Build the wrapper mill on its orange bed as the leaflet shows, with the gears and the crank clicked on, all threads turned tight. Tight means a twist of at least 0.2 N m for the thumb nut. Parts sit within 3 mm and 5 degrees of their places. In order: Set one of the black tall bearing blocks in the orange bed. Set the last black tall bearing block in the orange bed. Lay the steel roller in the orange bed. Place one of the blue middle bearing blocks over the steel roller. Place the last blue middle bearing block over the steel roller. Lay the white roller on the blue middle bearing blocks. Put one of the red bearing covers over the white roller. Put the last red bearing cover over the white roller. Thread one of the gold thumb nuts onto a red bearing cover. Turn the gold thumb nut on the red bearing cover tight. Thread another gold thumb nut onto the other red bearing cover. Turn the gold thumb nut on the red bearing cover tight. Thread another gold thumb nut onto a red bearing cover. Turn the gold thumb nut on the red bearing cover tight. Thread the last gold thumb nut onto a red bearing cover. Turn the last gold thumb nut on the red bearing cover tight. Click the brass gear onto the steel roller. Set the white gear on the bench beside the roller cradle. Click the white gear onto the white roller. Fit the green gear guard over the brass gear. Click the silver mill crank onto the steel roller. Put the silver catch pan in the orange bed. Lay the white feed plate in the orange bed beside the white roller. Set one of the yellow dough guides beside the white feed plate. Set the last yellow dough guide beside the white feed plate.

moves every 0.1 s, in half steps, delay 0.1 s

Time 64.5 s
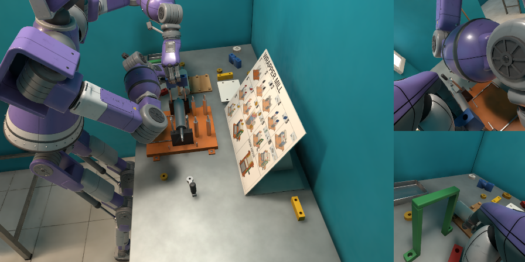C546 R443706520482595525581500558072t515488623i516606624m506544574r490540566e450670420 L464675484503600499506501600014t513471624i516442626m504443625r487444620e427629570

L498518500
L500500500
hold
hold
hold
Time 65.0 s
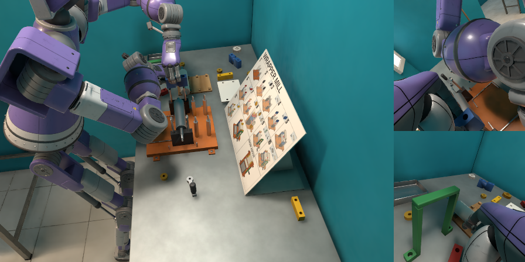C546 R443706520482595525581501558072t515488623i516606624m506544574r490540566e450670420 L464675484502600499506501600014t514471624i516442625m504443625r487444620e427629570

hold
hold
L498500502
L498496502
L498494500
L498494500498502500500
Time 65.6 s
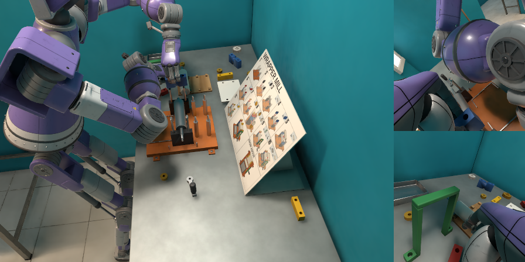C546 R443706520482595525581501558072t515488623i516606624m506544574r490540566e450670420 L464675484502600499506501600014t514471624i516442625m504443625r487445620e427629571

L498496500498506500500
L498500500
L498502500
L500504500
L500506500
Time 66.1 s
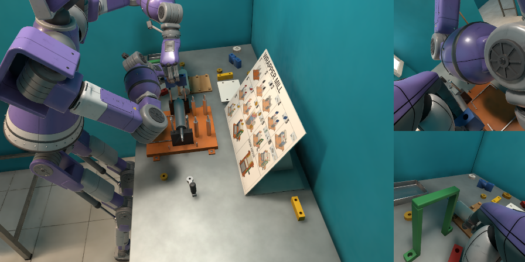C546 R443706520482595525581501558072t515488623i516606624m506544574r490540566e450670420 L463674484502600498508502600014t514471624i516442625m504443625r488445620e427629571

L500508500t504466486r500502500
L500508500
L500508500
L500510500
L500512500r501503499
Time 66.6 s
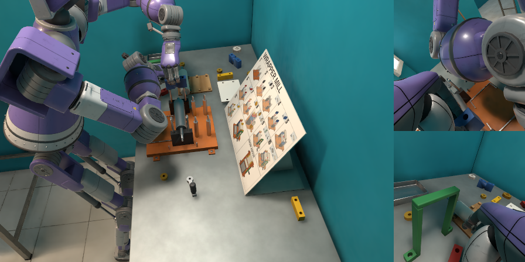C546 R443706520482595525581501558072t515488623i516606624m506544574r490540566e450670420 L463676484502600498508502600014t514471624i516442625m504443625r487445621e427630570

L500512500
L500510500
L500510500
L500512500
L500510500
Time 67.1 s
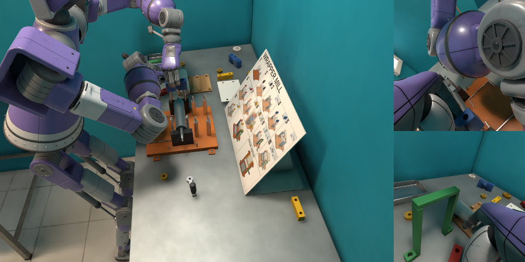C546 R443706520482595525581501558072t515488623i516606624m506544574r490540566e450670420 L463680484502600498508502600014t514471624i516442625m504443625r488446621e427631570

L500506500
hold
hold
L500504500
L500524500
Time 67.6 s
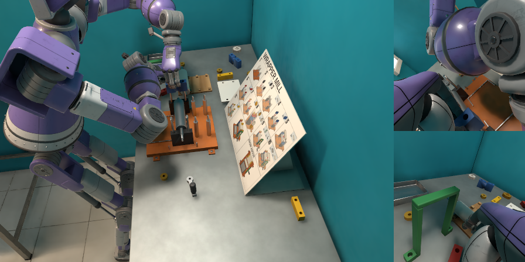C546 R443706520482595525581501558072t515488623i516606624m506544574r490540566e450670420 L463681484502600498508502600014t514471624i516442625m504443625r488446621e427631570

L500544500
L500552500
L500550500
L500536500t503466486r500502499
L500522500
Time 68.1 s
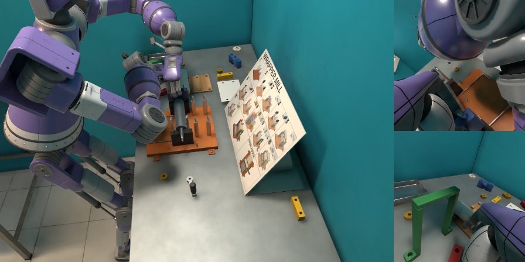C546 R443706520482595525581501558072t515488623i516606624m506544574r490540566e450670420 L463692484502600498508502600014t514471624i516442625m504443625r488446621e426636569

L500510500
hold
hold
R500498492500488492500 Lt501482495i503511496m500505498r500501500
R503494486499476484500 Lt501500500i500501500m500501500r500501500
R503492478499464478500 L500500500t500501500i499499500m500499500r500499500
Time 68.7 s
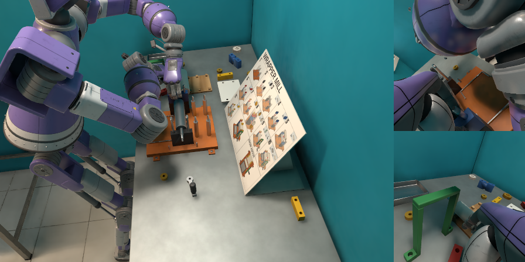C546 R443706520483596524580499560072t515488623i516606624m506544574r490540566e450669420 L463693484502600498508502600014t514472624i517442626m504443625r488446621e426637569

R504490472498454472500 Lt500501500i499499500m500498500r500498500
R504488470498452472500e538458462 Lt500501500i499498500m500497500r500497500
R502484472497458476500e538454470 L500496502t500502500i499498500m500497500r500497500
R499472478495474486500 L500480502t500506499i501491499m500490500r500488500
R497460486492494498500 L500458500t501510499i501486499m500485500r500485501e504476506
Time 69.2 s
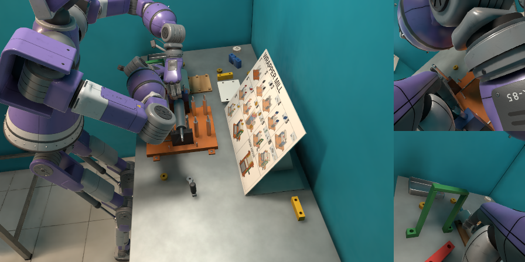C546 R445703513498598519550485585072t515488623i516606624m506544574r490540566e459661411 L463693484502600498508502600020t514475624i516439626m504440625r488443621e426637569

R496442494489516509500 L502430502500498500500t501512500i503484500m500485500r500482501
R496434496487532519500 L506418508500494500500t501506500i502489500m500489500r500487500
R507434484487534521500 L524438531500478500500i503495500
R520440465489530517500 L543474556500460500500r500497500
R539452442491520512500e520470461 L560504575498446502500i502500500
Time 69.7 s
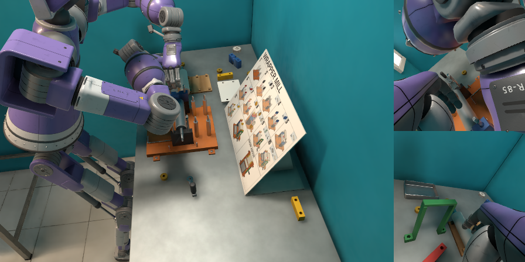C546 R444689509491599511562497579072t515488623i516606624m506544574r490540566e462655416 L465678487503600499502501600050t515486624i519421625m504422625r488421621e425629572

R552462425494510506500e520466429 L568518584500438502500
R563468413496504502500e515464407 L569524588500436502500
R565470407496502502500 L569526588500436500500
R565472405494500502500 L567526588500436500500
R565472407 L567524588500436500500
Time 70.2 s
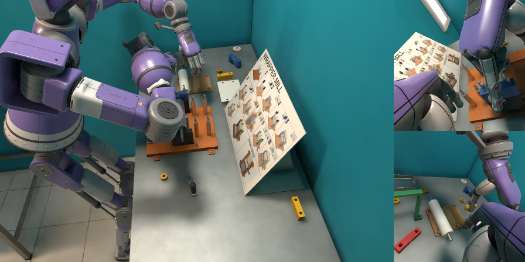C546 R457679490486599507570505572072t515488623i516606624m506544574r490540566e466647397 L482682509502600499450502587050t515486624i521421625m504421625r488420622e414627577

R565474405496502500500 L569524588500436500500
R565474405496504498500 L569524586502436500500
R563476405496504498500e469460410 L569524586502438500500
R561478401496504496500e463460414 L569524586500436500500
R562478399496506494500e456464418 L571524590500436500500e527508489
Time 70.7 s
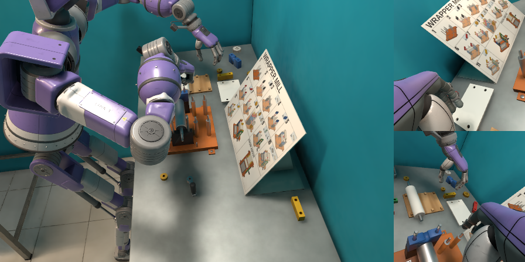C546 R474672465487599504571507570072t515488623i516606624m506544574r490540566e461638372 L500688531501600500411501546050t515486624i521421625m504421625r488420622e413628577

R556482399496508494500 L569526586502436500500
R556482399496510494500 L569522586502436498500
R556486397496512492500 L571524586502436500500
R549488401496512492500 L570522584502438500500
R547488404497514490500 L566522580502440500500
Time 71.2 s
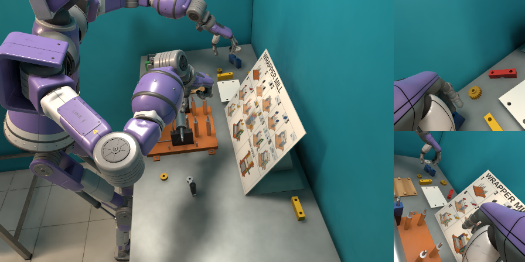C546 R491666436494600502577503564072t515488623i516606624m506544574r490540566e445629349 L520695557500600500401500484050t515486624i521421625m504421625r488420622e425633570

R538490420496512492500 L555518565500450500500
R527494441498508494500 L541514548500464500500
R514498469 L523508527502480500500
R505500490 L508504506
L502500498502498498500
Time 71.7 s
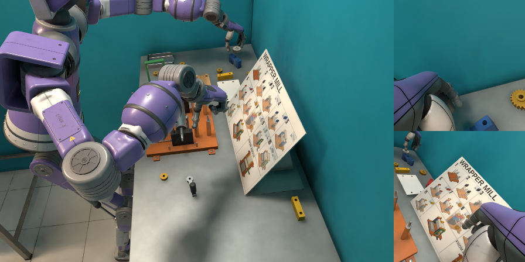C546 R498665420500600500581500558072t515488623i516606624m506544574r490540566e438627343 L530698570500600500412499452050t515486624i521421625m504421625r488420622e435636563

R500500500
hold
L500504498t500497500i500503500m500502500r500503500
L502518498t500495500i500505500m500505500r500505500
L504536496i500505500r500505500
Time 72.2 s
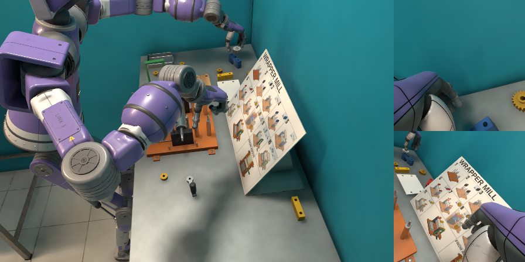C546 R498665420500600500581500558072t515488623i516606624m506544574r490540566e438627343 L530698570500600500412500452049t515485624i521422625m504421625r488421622e435636563

L504546494t500496500i500505500m500505500r500505500e513514483
L504550494t500497500i500505500m500505500r500505500e515514481
L502546496t500497500i500505500m500505500r500505500e513516483
L500540498t500497500i500505500m500505500r500505500e509520486
L502524500500498500500t500497500i500505500m500505500r500505500
